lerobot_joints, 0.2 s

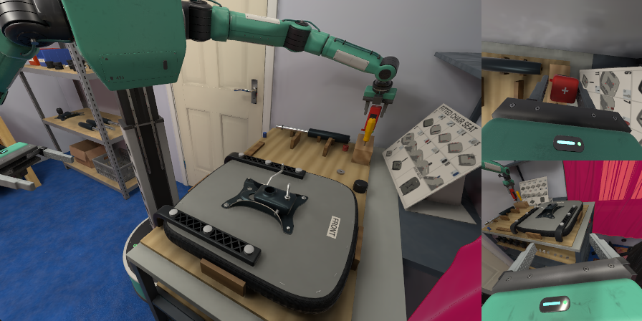R joints -56 30 27 129 -62 48 -89, 292 -316 229, 63 73 -27, 76 -65 -1, 110. L joints 74 64 -95 39 79 -71 90, 539 850 206, -12 34 -93, 94 33 0, 54. Torso joints 805. Base. Camera 947 -195 523, -70 51 -51, 59 80 -1
{"right_j1.pos": -56.3, "right_j2.pos": 30.4, "right_j3.pos": 27.5, "right_j4.pos": 129.2, "right_j5.pos": -61.9, "right_j6.pos": 47.7, "right_j7.pos": -88.8, "right_grip.pos": 100, "left_j1.pos": 74.0, "left_j2.pos": 64.1, "left_j3.pos": -95.2, "left_j4.pos": 38.8, "left_j5.pos": 78.8, "left_j6.pos": -70.9, "left_j7.pos": 89.7, "left_grip.pos": 49, "t1.pos": 805.0, "forward.pos": 0.0, "left.pos": 0.0, "turn_left.pos": 0.0}

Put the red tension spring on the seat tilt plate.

{"right_j1.pos": -56.2, "right_j2.pos": 30.4, "right_j3.pos": 27.4, "right_j4.pos": 129.2, "right_j5.pos": -61.9, "right_j6.pos": 47.7, "right_j7.pos": -88.8, "right_grip.pos": 100, "left_j1.pos": 80.3, "left_j2.pos": 67.8, "left_j3.pos": -98.4, "left_j4.pos": 45.3, "left_j5.pos": 77.3, "left_j6.pos": -74.0, "left_j7.pos": 90.5, "left_grip.pos": 49, "t1.pos": 805.5, "forward.pos": 0.0, "left.pos": 0.0, "turn_left.pos": 0.0}
